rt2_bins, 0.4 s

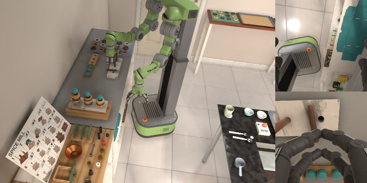R 488 59 124, 0 0 -100, 34 94 0, 0, tips 18 -5 147, 18 7 146, -18 6 147, -18 -6 147. L 350 458 70, 0 0 -100, 97 -23 0, 126, tips 18 74 147, 18 -74 147, -18 -74 147, -18 74 147. Base. Camera 702 1594 1311, -21 -69 -70, -97 23 7

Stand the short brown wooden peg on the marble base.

0 125 127 123 123 113 131 255 128 122 129 128 134 129 128 135 129 128 121 129 128 128 128 128 128 128 0 128 128 128 128 128 128 128 128 128 128 128 128 128 128 128
